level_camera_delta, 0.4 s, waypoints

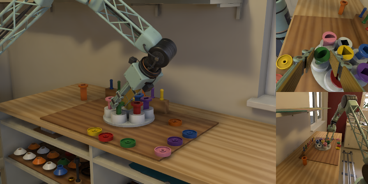R -78 431 1378, -49 71 51, 72 1 69, 49. Base. Camera 1423, 0 27 96, 100 0 0

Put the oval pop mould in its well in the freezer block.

R500501500500500499512
